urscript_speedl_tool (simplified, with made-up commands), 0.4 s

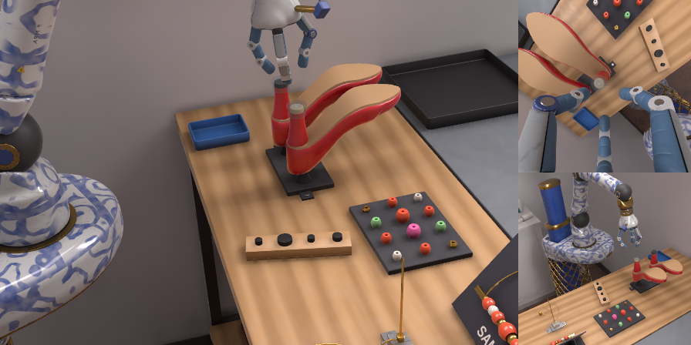R 5 596 1270, 12 99 4, -86 12 -49, 49, tips 0 -32 147, 28 17 147, -28 16 147. Camera 857, -4 54 84, 100 7 0

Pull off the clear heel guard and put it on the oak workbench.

speedl(in_tool([-0.021, -0.019, 0.116, -0.25, -0.09, -0.01]), a=5)
rq_move(167)
set_thumb([0.000, 0.000, 0.000])
set_index([0.000, 0.000, 0.000])
set_middle([0.000, 0.000, 0.000])
